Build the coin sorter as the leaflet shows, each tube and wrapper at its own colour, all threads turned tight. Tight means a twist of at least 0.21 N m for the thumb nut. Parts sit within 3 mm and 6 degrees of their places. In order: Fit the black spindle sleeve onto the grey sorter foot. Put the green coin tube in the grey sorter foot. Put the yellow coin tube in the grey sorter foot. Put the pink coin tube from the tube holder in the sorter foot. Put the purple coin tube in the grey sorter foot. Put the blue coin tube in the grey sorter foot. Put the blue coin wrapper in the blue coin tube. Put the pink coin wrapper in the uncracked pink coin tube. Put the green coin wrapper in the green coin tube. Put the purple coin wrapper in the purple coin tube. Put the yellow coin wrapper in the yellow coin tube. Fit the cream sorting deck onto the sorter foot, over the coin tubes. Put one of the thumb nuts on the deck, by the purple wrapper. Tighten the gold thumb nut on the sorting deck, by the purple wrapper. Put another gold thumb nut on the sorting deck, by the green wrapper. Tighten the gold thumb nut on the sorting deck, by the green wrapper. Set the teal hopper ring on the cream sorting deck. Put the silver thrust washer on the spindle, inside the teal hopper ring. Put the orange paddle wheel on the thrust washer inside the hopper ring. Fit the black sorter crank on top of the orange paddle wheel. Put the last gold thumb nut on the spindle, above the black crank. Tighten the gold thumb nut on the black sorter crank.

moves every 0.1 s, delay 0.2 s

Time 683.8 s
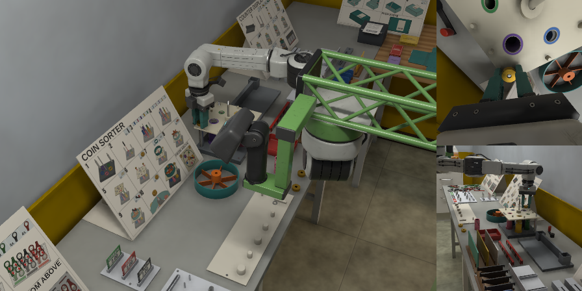C539 R479748590500600500570500428027e559685573

hold
hold
R500500500500501500511
hold
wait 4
R500495499
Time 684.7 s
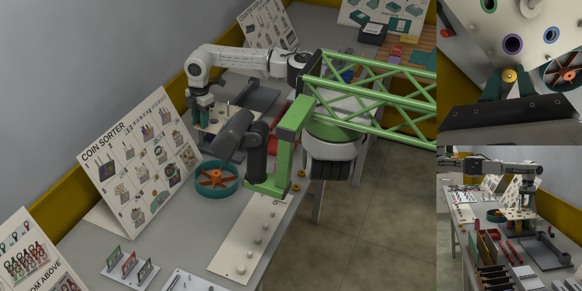C539 R479748590500600500569500428036e559685573

R500486497500499500500
R501482487500494500500
R502485472500486500500
R502490462500482500500e506496500
R502493458500481500500e505498500
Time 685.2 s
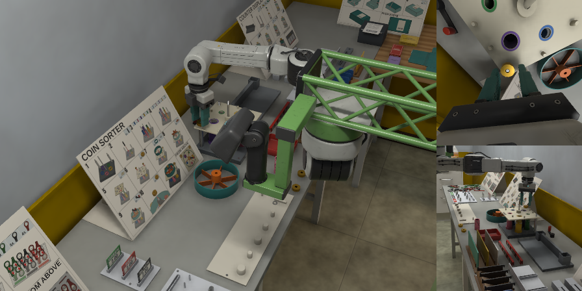C539 R479744588500600500571500430037e560683573

R502496458500480500500e502498500
R502497458500480500500e500499500
R502498458499481500500
R503500457499481499500
R502500457500480500500
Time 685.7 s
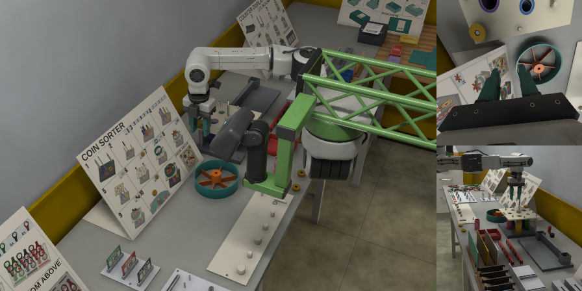C539 R480740566500600501591501459037e562681573

R502499458500480500500
R502499458499481500500
R502499458499481500500
R502500458500481500500
R502500458500481500500
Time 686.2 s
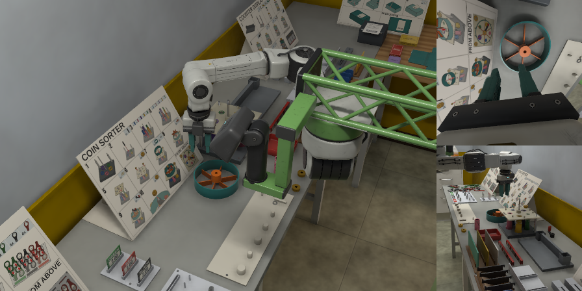C539 R481740543500600500600500495037e558680573

R502500458500481500503
R503499458500480500500
R502499463500483500500
R501500472499487500500
R501500483499492499500
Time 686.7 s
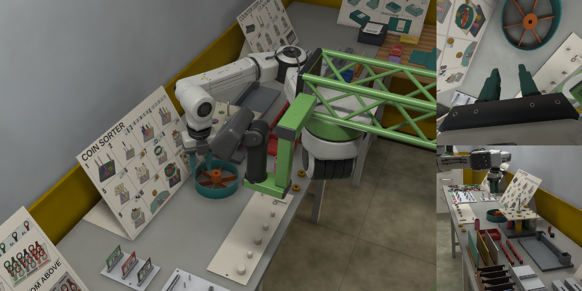C539 R482740521499600501595500531037e547679571

R501500492
hold
hold
hold
hold
hold
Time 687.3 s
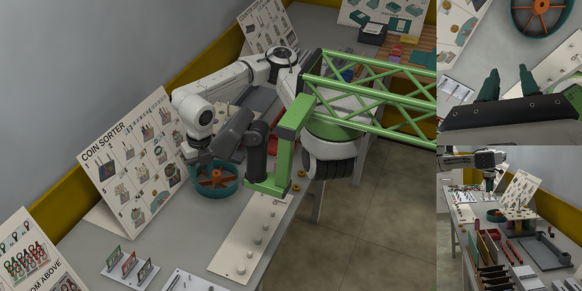C539 R482740512500600500590500543040e541679570

B500499500
B499495500
B498488500
B497482500
B497477500
B496472500
B495467500
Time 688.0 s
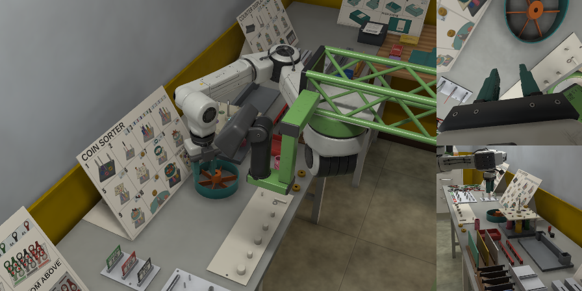C539 R485740516500600500591500542040e544679574

B494462501
B493457501
B493453500
B493450500
B492447500
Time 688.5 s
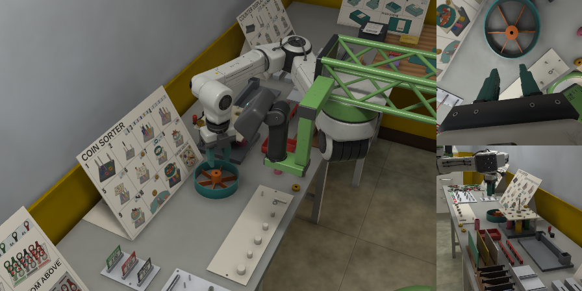C539 R495740530500600500590500543040e555679590

B491445500
B492444501
B492443501
B491442500
B491442500
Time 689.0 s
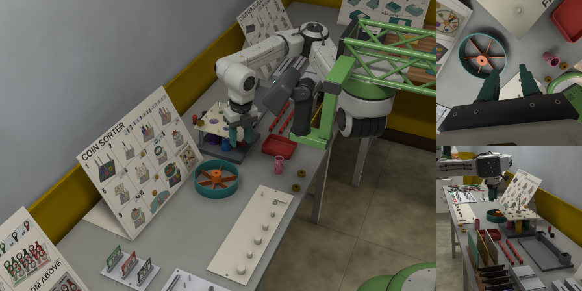C539 R514740557500600500590500543040e572679615

B491443500
B492445500
R500499500 B492448501
B492450501
B493453500
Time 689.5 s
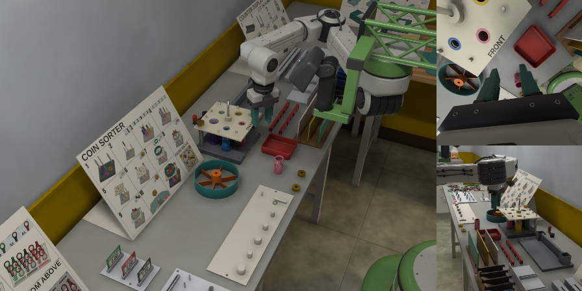C539 R532740584500600500590500543040e591679642

B494458500
B495462500
B495467500
B495472500
B496477500
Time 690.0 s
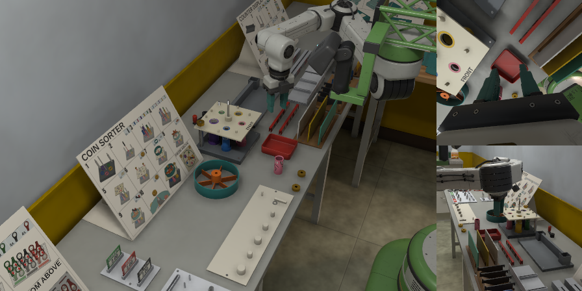C539 R546740604500600500590500543040e605679662

B498483500
B499489500
hold
hold
hold
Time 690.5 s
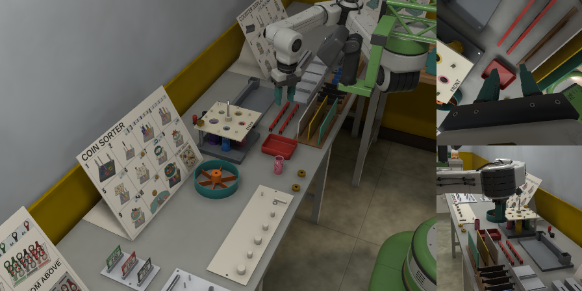C539 R553740614500600500590500543040e612679672

hold
hold
R501501492
R501503482
R502505469
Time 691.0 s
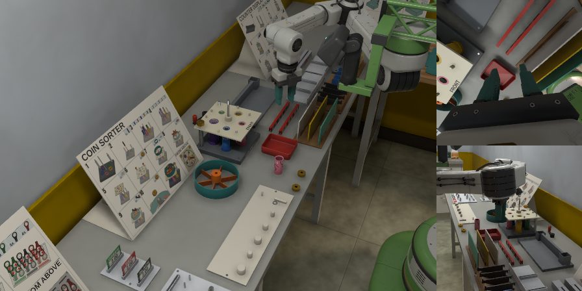C539 R553740614500600500590500543040e612679672

R503507459
R503508452
R503509450
R504509449
R504508449
